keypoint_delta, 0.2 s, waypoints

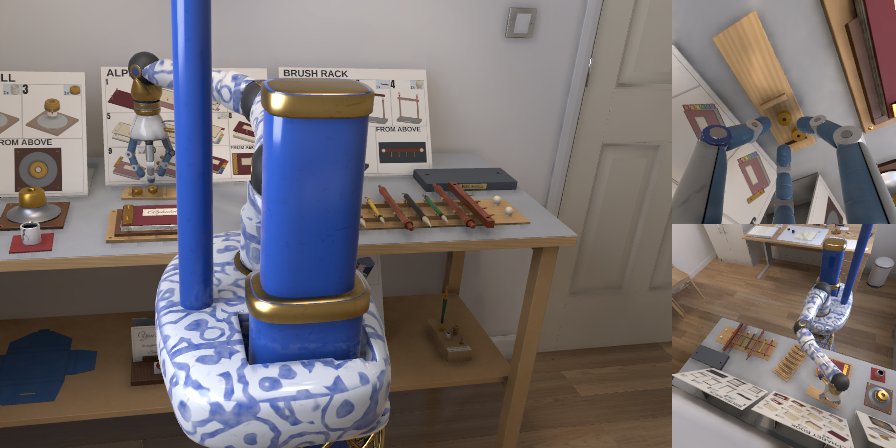R -405 617 1604, 1 100 1, -72 1 -69, 34, tips 0 -25 147, 21 13 147, -22 12 147. Base. Camera 1476, 3 41 91, 100 -6 0

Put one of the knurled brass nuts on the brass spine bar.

R503528499495500499501500505t500501500i500499500m501500500 B500500500
